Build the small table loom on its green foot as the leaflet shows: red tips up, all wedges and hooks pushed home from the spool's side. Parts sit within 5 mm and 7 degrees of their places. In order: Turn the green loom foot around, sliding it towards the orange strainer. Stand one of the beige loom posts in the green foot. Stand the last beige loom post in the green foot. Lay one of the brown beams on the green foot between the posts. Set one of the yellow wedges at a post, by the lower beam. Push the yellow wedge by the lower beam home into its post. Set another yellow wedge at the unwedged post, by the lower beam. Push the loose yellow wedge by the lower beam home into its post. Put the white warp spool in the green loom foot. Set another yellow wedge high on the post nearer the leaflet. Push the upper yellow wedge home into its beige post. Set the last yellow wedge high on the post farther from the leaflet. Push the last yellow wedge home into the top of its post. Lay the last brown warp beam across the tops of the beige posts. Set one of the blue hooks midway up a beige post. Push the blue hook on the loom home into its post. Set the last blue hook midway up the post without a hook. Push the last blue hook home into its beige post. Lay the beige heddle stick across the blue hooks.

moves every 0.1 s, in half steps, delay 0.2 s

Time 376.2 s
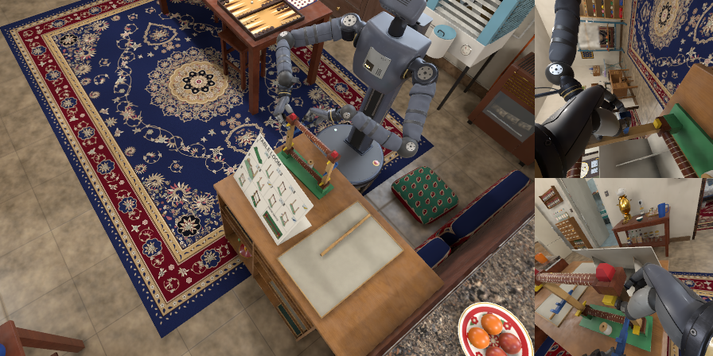C560 R544811502553557437424500436007t516532624i516562626m506545563r490543556l478541551e540796629 L564827515434565462555507417000t516458623i515434625m506455563r489457556l478458551e676813475

R501516502 L500502500t500502500i500498500
R500516500 L501504502t500501500
R500518500 L515504513
R500520500 L528504523
L524506509t500501500i500501500m500500501r500500501
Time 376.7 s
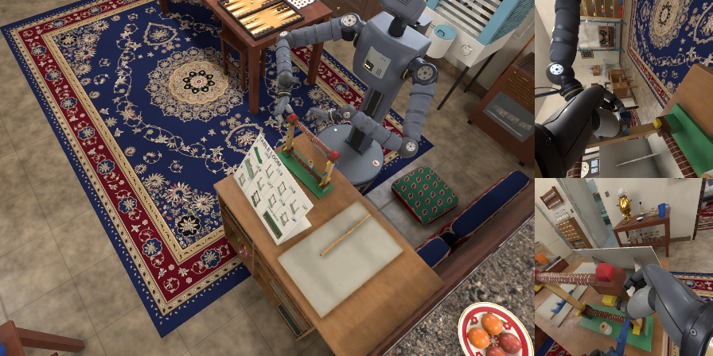C560 R544811503553557437424499435007t516532624i516562626m506545563r490543556l478541551e540797629 L564827515434565462555507417001t516460624i515432625m506455563r489457556l478458551e676813475

L514510492t500509500i500502500m500501505r500501502l500501501
L500510485500500500500t499510501i499503501m500500506r500502506l501502506
Rt502539480 L489506485i499504501m500500506r500501504l500502504
R504518505 L486504489i500503500m500499504r500501506l501502504
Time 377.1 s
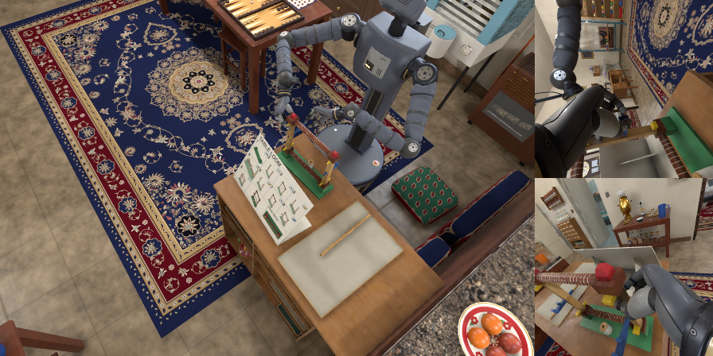C560 R544811503553557437424499435007t517532624i516562626m506545563r490543556l478541551e540797629 L569828517434565461556507417003t516462624i515432625m506456564r490458556l478459551e679814475

R510518508 L490504492t500502500m500499503r500501505l501500504
R514520511 L488502488m500500502l501500504
R513520509t503535482 L486502482m500500502l500500502
R510520507 L486504484l500500501
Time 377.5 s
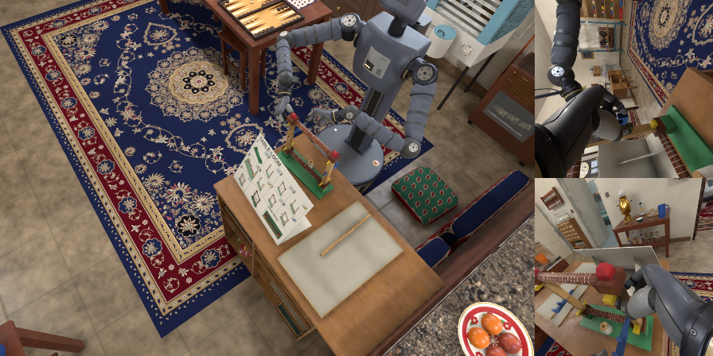C560 R545811503553557436424499436006t516534623i515564626m506545563r490543556l478541551e540797629 L567828516434565462555507417009t515470625i516436625m506455570r490460563l479461557e679814475

Rt502531484i509453474 Li499500501m500500502
Li498500501
Lm500501501
L494500492
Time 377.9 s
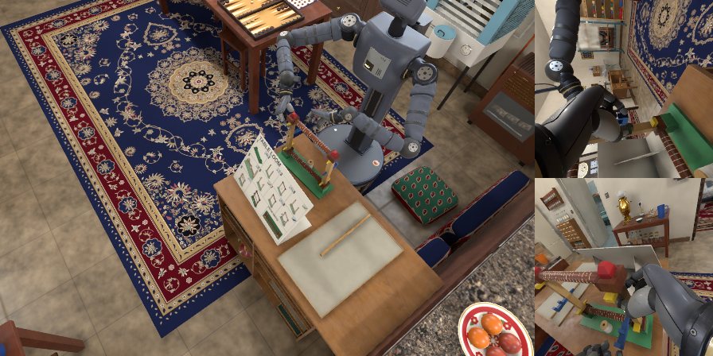C560 R546812504552557436423498436004t516537623i515567626m506545563r490543556l478541551e540797631 L566829514434565462555507417010t515471624i516436625m506456572r490460565l478461559e678813475

L487498486i499499500
L478498481
L478500479
L479502479
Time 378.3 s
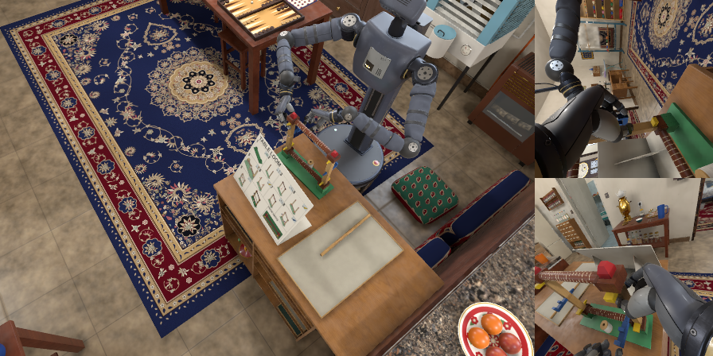C560 R546812504552557436423498436004t516537623i516567626m506545563r490543556l478541551e540797631 L565828513434565462555507417009t515471624i515437626m506457573r490460565l478461559e678812475

L479502479
R508518503 L479502479
R511518506t501529485 L479500479
R516518510 L483500481
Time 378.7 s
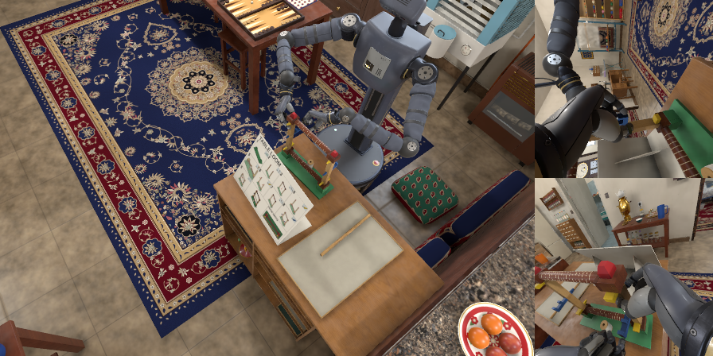C560 R546812504552557436423498436004t516537623i516568626m506545563r490543556l478541551e540797631 L562828511434565463555507417009t515471624i515436626m506457573r490460565l478461559e676811474

L485500481i498499500
R511518504t504530483i509449475 L487502482
R500518496 L493502485i497498500
R493518490 L499504492
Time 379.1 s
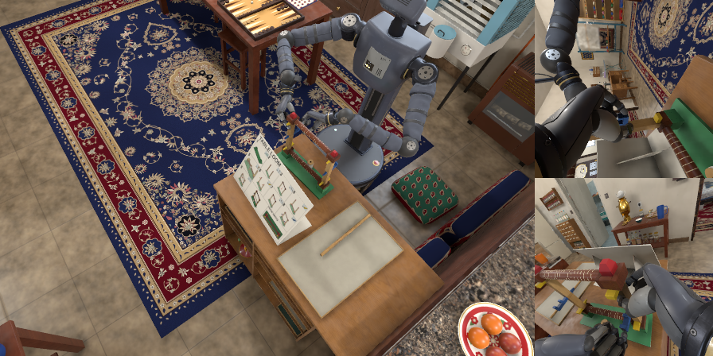C560 R547812505552557436423498436002t515543621i515573626m506545563r490543556l478541551e540797631 L561828510434566463554508416009t515471624i516436625m506457573r490460565l478461559e675810474

R491516489 L508506503
R490512492 L521506517
R493506494t504530482 L535506528i500501500m500500501
R494502496t504532481i509451476 L540504535
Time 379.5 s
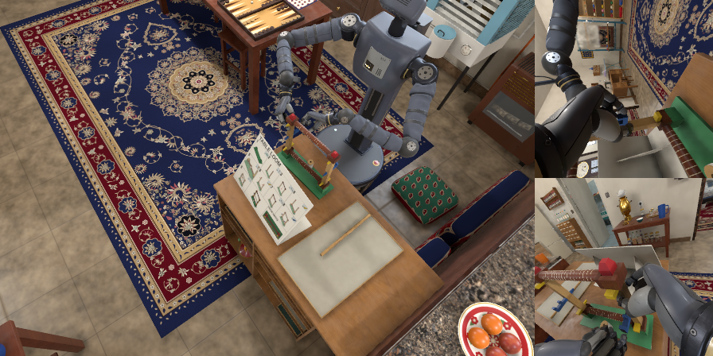C560 R545812503553557436424499436002t516541622i515571626m506545563r490543556l478541551e540797630 L561828510434565462555507417010t515471624i515435626m506457573r490460565l478461559e676811474

L526504523r500500501
L508502507
R500504500
hold
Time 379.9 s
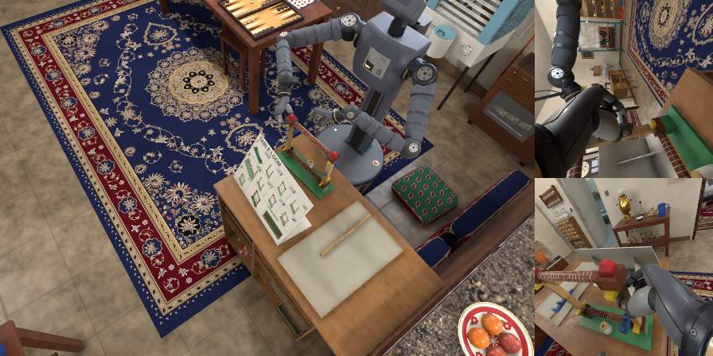C560 R544811503553557437424500435003t516540622i515570626m506545563r490543556l478541551e540797629 L568828516434565462555507417009t515471624i515435626m507457574r490460566l478461559e680814475

hold
hold
Lt500501500i500498500
Lt500510502i500488502m499499511
Lt500524502i503474502m498487534
